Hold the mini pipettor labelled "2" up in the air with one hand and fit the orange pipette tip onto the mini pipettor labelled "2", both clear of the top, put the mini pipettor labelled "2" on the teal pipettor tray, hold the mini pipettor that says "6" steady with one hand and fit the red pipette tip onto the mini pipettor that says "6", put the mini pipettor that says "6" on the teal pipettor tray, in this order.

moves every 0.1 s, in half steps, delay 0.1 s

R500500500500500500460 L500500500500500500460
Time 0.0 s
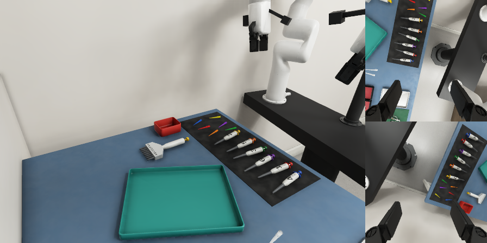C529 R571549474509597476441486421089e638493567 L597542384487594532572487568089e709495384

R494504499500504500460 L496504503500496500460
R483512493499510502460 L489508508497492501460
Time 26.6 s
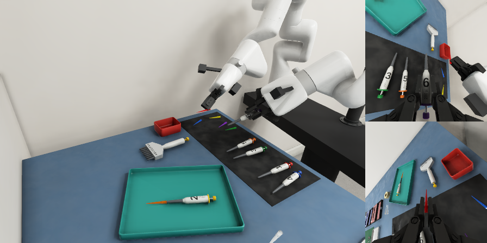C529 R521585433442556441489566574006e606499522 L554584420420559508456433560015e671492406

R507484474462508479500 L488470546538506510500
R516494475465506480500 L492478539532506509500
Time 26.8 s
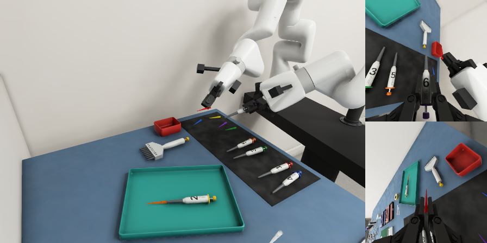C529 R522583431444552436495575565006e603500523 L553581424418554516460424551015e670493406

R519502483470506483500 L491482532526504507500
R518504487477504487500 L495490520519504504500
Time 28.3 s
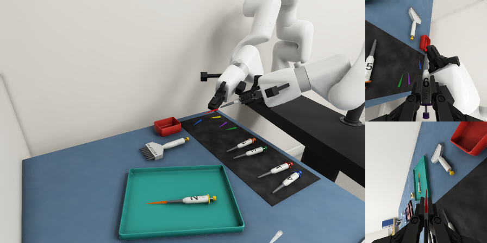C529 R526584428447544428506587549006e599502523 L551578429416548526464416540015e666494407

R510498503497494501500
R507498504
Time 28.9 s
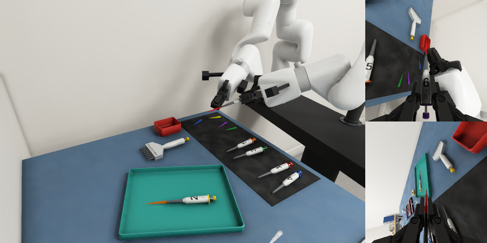C529 R529583429448543426504588548006e599501524 L551578429416548526464416540015e667494407

R516496504
R519494504
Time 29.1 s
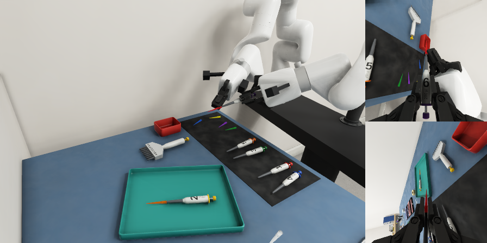C529 R529583429448543426504588548006e600501524 L552578430416548527465415540015e667494407

R523494504
R524494502
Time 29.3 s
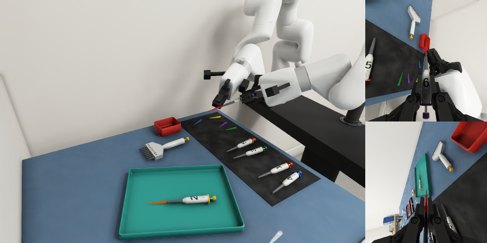C529 R530582430447543427505587548006e601500525 L552577430416548527465415540015e667494407

R525494500
R521496500
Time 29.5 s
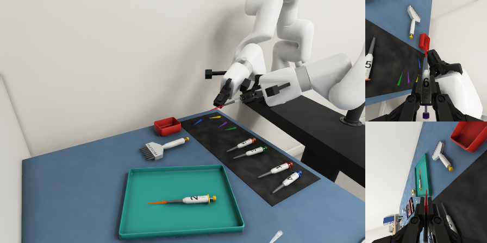C529 R531582430447543427505587548006e602500525 L552577430417548527465415540015e667494407

R515496497
R506500494
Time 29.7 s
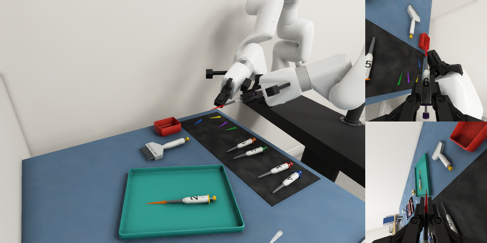C529 R531582431447543427505587548006e602500525 L552577430417548528465415540015e667494407

R499502490
R491504491
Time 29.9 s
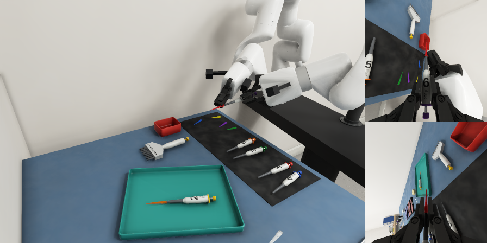C529 R531582430448543426505588548006e601500525 L552578430416548527465415540015e667494407

R490502494
R490502497
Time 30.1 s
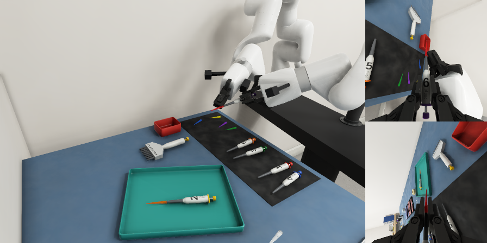C529 R530582429449543426504588548006e600501525 L551578429416548526464416540015e666494407

R494502499
R499500502
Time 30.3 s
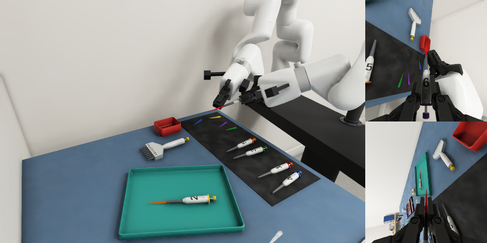C529 R530583429449543426504588548006e600501525 L551578429416548526464416540015e666494407

R501500503
hold
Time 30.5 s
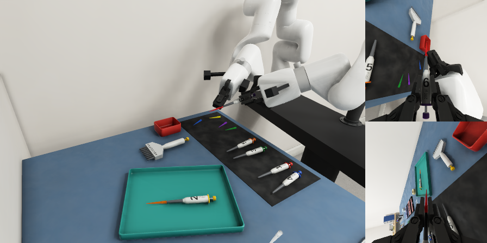C529 R530582429449543426504588548006e600501525 L551578429416548526464416540015e666494407

hold
hold
R500500500500500500516
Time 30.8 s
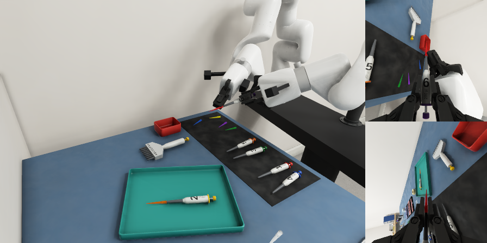C529 R530582429449543426504588548006e600501525 L551578429416548526464416540015e666494407

hold
hold
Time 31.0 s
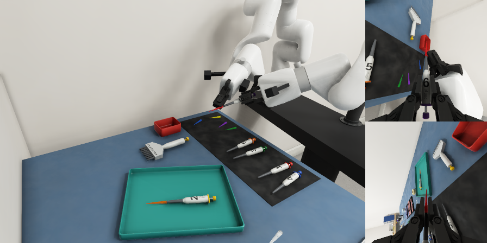C529 R530582429449543426504588548016e600501525 L551578429416548526464416540015e666494407

hold
hold
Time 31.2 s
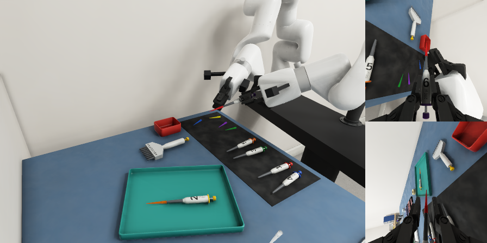C529 R530582429449543426504588548022e600501525 L551578429416548526464416540015e666494407

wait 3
R498494512
R496486528 L499500497498500499500
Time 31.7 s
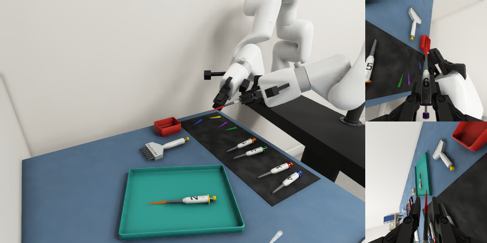C529 R530582429449543426504588548022e600501525 L551578429416548526464416540015e666494407

R492470555 L492504489494502499500
R495462571 L483510477488504500500
